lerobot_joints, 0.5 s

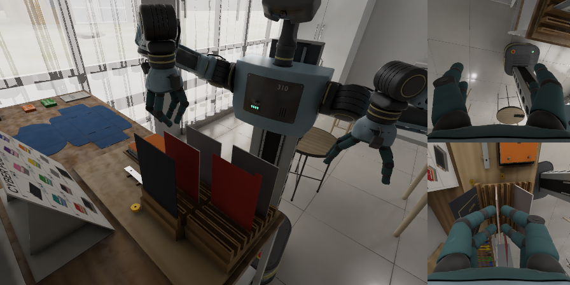R joints 119 37 -92 87 -65 106 67, 468 -155 307, -3 2 -100, -97 23 4, 7, tips 18 -12 131, 19 11 131, -19 12 131, -19 -12 130. L joints 129 91 -95 141 -63 111 -35, 273 300 233, 0 0 -100, 0 -100 0, 112, tips 19 66 131, 19 -66 131, -19 -66 131, -19 66 131. Torso joints 633. Base. Camera 854 209 576, -72 -42 -55, -53 85 5
{"right_j1.pos": 118.9, "right_j2.pos": 36.6, "right_j3.pos": -92.4, "right_j4.pos": 87.0, "right_j5.pos": -64.9, "right_j6.pos": 105.7, "right_j7.pos": 66.9, "right_grip.pos": 7, "right_thumb_x.pos": 18.5, "right_thumb_y.pos": -12.0, "right_thumb_z.pos": 130.7, "right_index_x.pos": 18.6, "right_index_y.pos": 11.5, "right_index_z.pos": 130.7, "right_middle_x.pos": -18.6, "right_middle_y.pos": 11.6, "right_middle_z.pos": 130.8, "right_ring_x.pos": -18.6, "right_ring_y.pos": -11.8, "right_ring_z.pos": 130.4, "left_j1.pos": 128.5, "left_j2.pos": 91.3, "left_j3.pos": -94.9, "left_j4.pos": 140.8, "left_j5.pos": -63.3, "left_j6.pos": 111.2, "left_j7.pos": -35.4, "left_grip.pos": 100, "left_thumb_x.pos": 18.6, "left_thumb_y.pos": 66.1, "left_thumb_z.pos": 131.0, "left_index_x.pos": 18.6, "left_index_y.pos": -66.1, "left_index_z.pos": 131.0, "left_middle_x.pos": -18.6, "left_middle_y.pos": -66.1, "left_middle_z.pos": 131.0, "left_ring_x.pos": -18.6, "left_ring_y.pos": 66.1, "left_ring_z.pos": 131.0, "t1.pos": 632.8, "forward.pos": 0.0, "left.pos": 0.0, "turn_left.pos": 0.0}

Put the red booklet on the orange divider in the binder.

{"right_j1.pos": 115.5, "right_j2.pos": 33.7, "right_j3.pos": -95.3, "right_j4.pos": 90.8, "right_j5.pos": -68.5, "right_j6.pos": 98.3, "right_j7.pos": 67.9, "right_grip.pos": 6, "right_thumb_x.pos": 18.5, "right_thumb_y.pos": -11.4, "right_thumb_z.pos": 130.7, "right_index_x.pos": 18.6, "right_index_y.pos": 11.1, "right_index_z.pos": 130.6, "right_middle_x.pos": -18.6, "right_middle_y.pos": 11.6, "right_middle_z.pos": 130.8, "right_ring_x.pos": -18.6, "right_ring_y.pos": -11.2, "right_ring_z.pos": 130.4, "left_j1.pos": 128.5, "left_j2.pos": 91.5, "left_j3.pos": -94.9, "left_j4.pos": 140.9, "left_j5.pos": -63.3, "left_j6.pos": 111.2, "left_j7.pos": -35.5, "left_grip.pos": 100, "left_thumb_x.pos": 18.6, "left_thumb_y.pos": 66.1, "left_thumb_z.pos": 131.0, "left_index_x.pos": 18.6, "left_index_y.pos": -66.1, "left_index_z.pos": 131.0, "left_middle_x.pos": -18.6, "left_middle_y.pos": -66.1, "left_middle_z.pos": 131.0, "left_ring_x.pos": -18.6, "left_ring_y.pos": 66.1, "left_ring_z.pos": 131.0, "t1.pos": 633.1, "forward.pos": 0.2, "left.pos": 0.1, "turn_left.pos": 0.0}
